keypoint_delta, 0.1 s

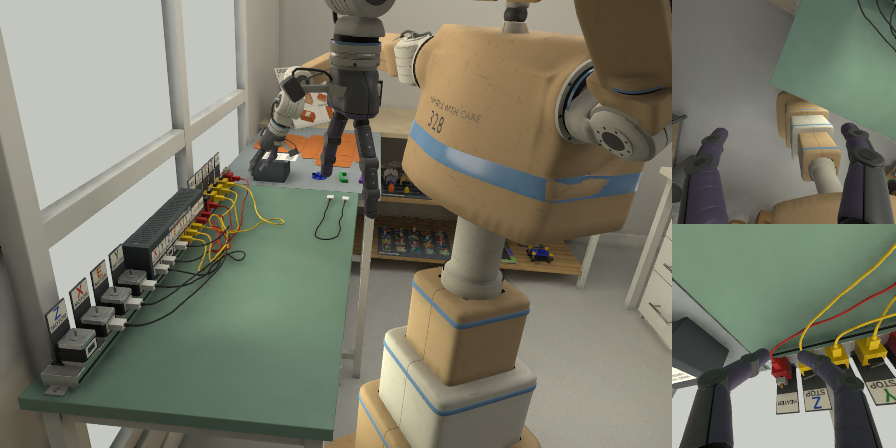R -211 486 1428, -41 89 19, -47 -3 -88, 31, tips 0 -24 145, 0 23 146. L 26 220 602, 0 100 0, -37 0 93, 126, tips 0 75 146, 0 -74 147. Base. Camera 583, 2 42 91, 100 -5 0

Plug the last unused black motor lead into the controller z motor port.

R546498491534502519504502530t500499500i500501500 L499500500 B500500500
